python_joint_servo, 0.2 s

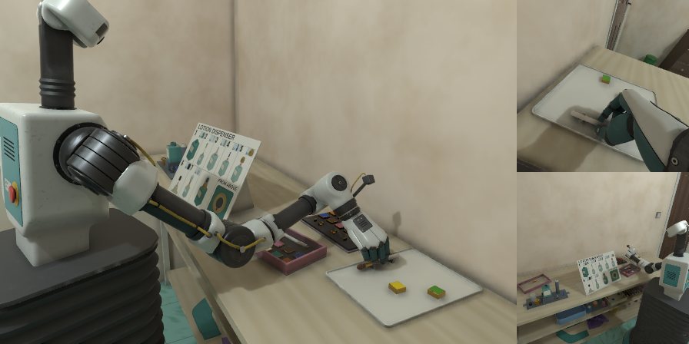R joints 48 11 63 -32 -92 105, 614 -452 25, 36 -12 -93, -32 -95 0, 0, tips 15 36 124, 16 55 125, 7 44 67, -10 40 59, -21 40 54. Torso joints 256. Base. Camera -221 -853 534, 67 68 -30, 72 -70 1
arm.servo_j([0.832, 0.194, 1.093, -0.564, -1.599, 1.832])
arm.gripper.move(0.000)
arm.move_thumb(0.015, 0.036, 0.124)
arm.move_index(0.016, 0.055, 0.125)
arm.move_middle(0.007, 0.044, 0.067)
arm.move_ring(-0.010, 0.040, 0.059)
arm.move_little(-0.021, 0.040, 0.054)
torso.move(0.256)
base.move(0.000, 0.000, 0.000)

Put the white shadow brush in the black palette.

arm.servo_j([0.845, 0.195, 1.106, -0.565, -1.620, 1.816])
arm.move_thumb(0.016, 0.048, 0.120)
arm.move_index(0.018, 0.043, 0.120)
arm.move_middle(0.007, 0.044, 0.065)
arm.move_ring(-0.010, 0.041, 0.057)
arm.move_little(-0.021, 0.041, 0.052)
